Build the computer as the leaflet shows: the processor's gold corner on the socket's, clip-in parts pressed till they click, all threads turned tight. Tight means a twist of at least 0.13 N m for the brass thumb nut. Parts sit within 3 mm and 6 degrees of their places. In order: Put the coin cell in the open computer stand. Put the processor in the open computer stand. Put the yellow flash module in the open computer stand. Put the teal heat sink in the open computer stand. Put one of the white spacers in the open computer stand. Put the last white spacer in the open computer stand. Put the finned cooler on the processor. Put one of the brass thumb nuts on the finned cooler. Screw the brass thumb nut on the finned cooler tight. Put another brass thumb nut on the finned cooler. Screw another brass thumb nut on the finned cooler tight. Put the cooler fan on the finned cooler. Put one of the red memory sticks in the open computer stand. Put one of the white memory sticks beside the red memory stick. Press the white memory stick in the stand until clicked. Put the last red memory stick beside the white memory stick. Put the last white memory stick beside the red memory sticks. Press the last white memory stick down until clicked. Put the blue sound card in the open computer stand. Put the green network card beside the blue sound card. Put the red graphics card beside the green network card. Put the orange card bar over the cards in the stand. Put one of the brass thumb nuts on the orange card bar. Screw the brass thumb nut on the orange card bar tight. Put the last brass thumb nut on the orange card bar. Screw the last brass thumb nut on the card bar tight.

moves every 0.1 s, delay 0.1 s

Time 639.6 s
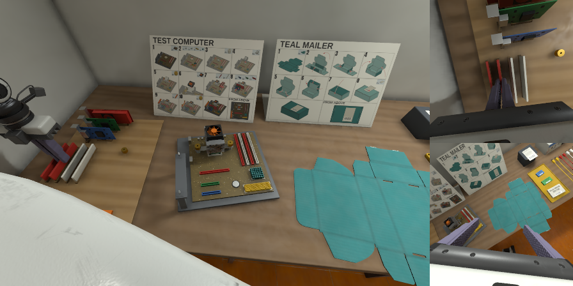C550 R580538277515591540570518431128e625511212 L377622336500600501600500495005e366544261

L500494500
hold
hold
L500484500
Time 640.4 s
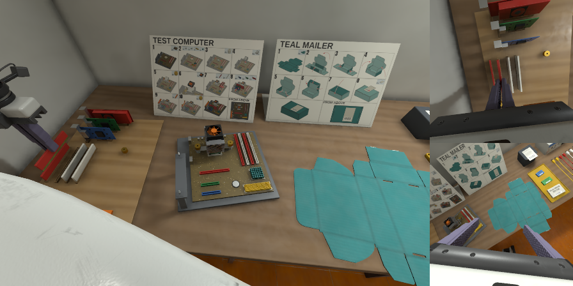C550 R580538277515591540570519431128e625511212 L378605336500600501600500495005e366544262

L528472503
L540484504499499500500
L549492505500498500500
L554498505
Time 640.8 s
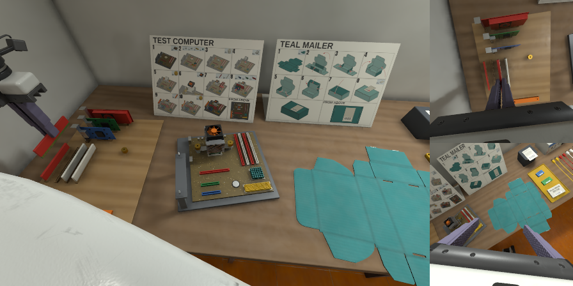C550 R580538277515591540570518431128e625511212 L392594337500600500600500497005e367541269

L556500505500498499500
L557500505500498499500
L556500505500498499500
L556500506500498499500
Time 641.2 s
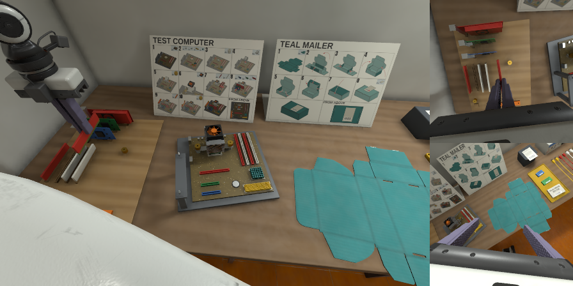C550 R580538277515591540570518431128e625511212 L417594339499600500600501500005e372536282

L557500506500498499500
L557500505e524486537
L556500505500498499500e528484537
L556499506
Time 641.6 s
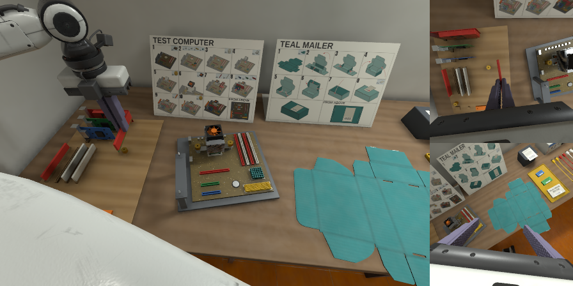C550 R580538277515591540570518431128e625511212 L438594341499600500600501502005e379532295

L556499506500498500500
L556500505500498500500
L556500505500498499500
L557499506501498499500
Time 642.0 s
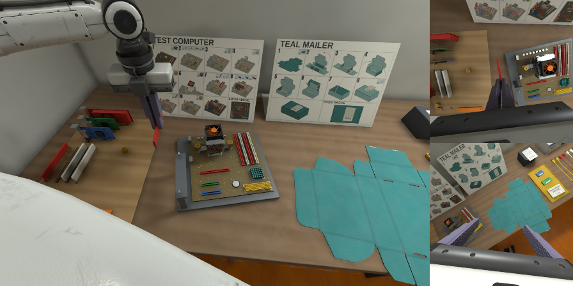C550 R580538277515591540570518431128e625511212 L466594343499600499600501506005e400525314

L557500506501498499500e547490524
L557500505
L556499505500498499500
L556500506
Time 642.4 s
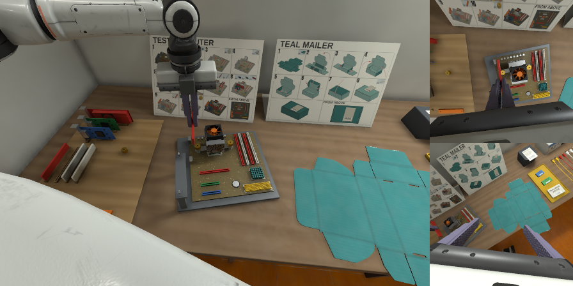C550 R580538277515591540570518431128e625511212 L487594345499600500600501508005e417522322

L555501506501498499500
L550506505
L542512504501499500500e543505503
L530519504e532507501
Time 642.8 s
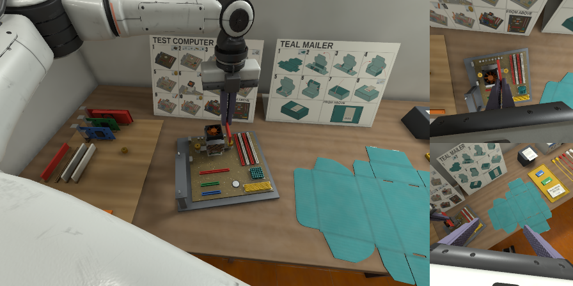C550 R580538277515591540570518431128e625511212 L513596347499600500599501511005e444524326

L520525503500499499500e519510500
L511533502
L504537502
L501534501
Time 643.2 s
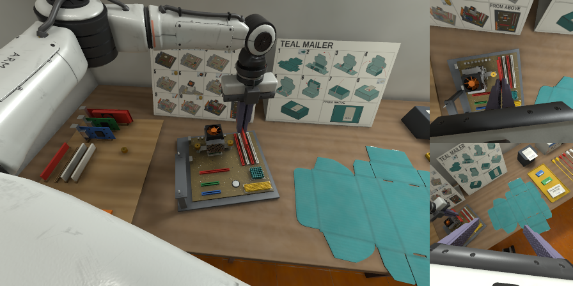C550 R580538277515591540570519431128e625511212 L521608348500600499599500512005e451530327

L500527500501500500500
L500516500
hold
hold
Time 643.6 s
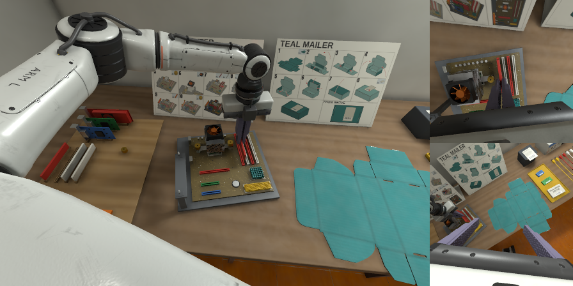C550 R580538277515591540570519431128e625511212 L522618348500600500599500512005e451534327

hold
L499501500501500500500
L499503500502500500500
L499504501502500500500
L499505501502500500500
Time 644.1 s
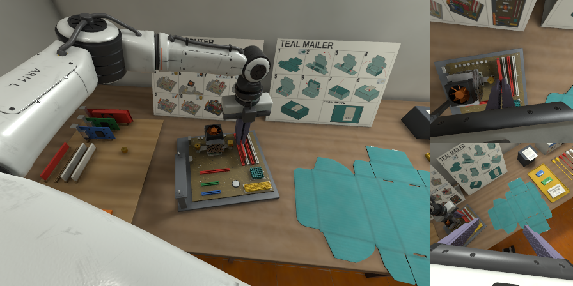C550 R580538277515591540570519431128e625511212 L521618348500600502599500512005e451534327

L500506500
L500506499
L500504498
L500501497
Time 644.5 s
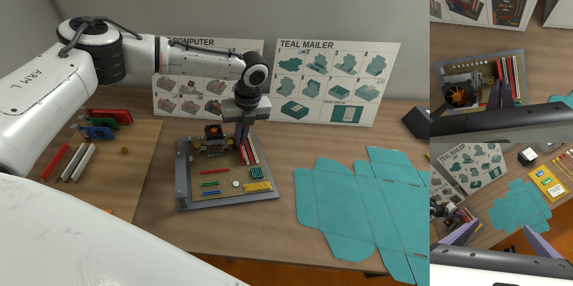C550 R580538277515591540570519431128e625511212 L521621348500600503599500512005e451535327

L500501498499500500500
L500502499
L500503499497500500500
L500504500
